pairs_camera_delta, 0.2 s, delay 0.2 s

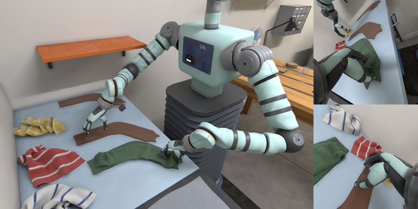R -257 115 815, -4 84 54, -82 28 -50, 53, tips 12 6 104, 18 72 105, 4 72 105. L 66 219 774, -10 83 55, 93 27 -24, 41, tips 12 -13 105, 18 -66 105, 3 -67 105. Base. Camera 1414, 3 -84 -53

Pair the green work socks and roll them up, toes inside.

R: grip=+1 thumb thumb_x=+0 thumb_y=+0 thumb_z=+0 index index_x=+0 index_y=+0 index_z=+0 middle middle_x=+0 middle_y=+0 middle_z=+0 | L: position x=+0 y=+4 z=+3 grip=+1 thumb thumb_x=+0 thumb_y=+0 thumb_z=+0 index index_x=+0 index_y=-1 index_z=+0 middle middle_x=+0 middle_y=+0 middle_z=+0 | base forward=+0 left=+0 turn_left=+0.0
